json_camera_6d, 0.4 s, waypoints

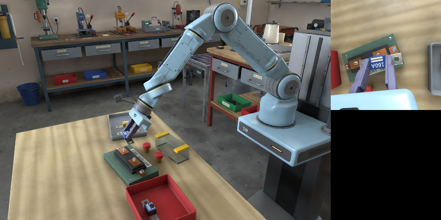R -138 75 914, -58 81 6, -42 -37 83, 31. Base. Camera 1399, -2 -91 -42
{"arm": {"position": [-0.138, 0.075, 0.914], "rotation": [-0.692, -0.459, -0.557, -0.424, -0.366, 0.828], "gripper": 0.031}, "base": [0.000, 0.000, 0.000]}

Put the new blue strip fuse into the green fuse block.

{"arm": {"position": [-0.131, 0.110, 0.879], "rotation": [-0.625, -0.415, -0.661, -0.579, -0.321, 0.749], "gripper": 0.000}, "base": [0.000, 0.000, 0.000]}
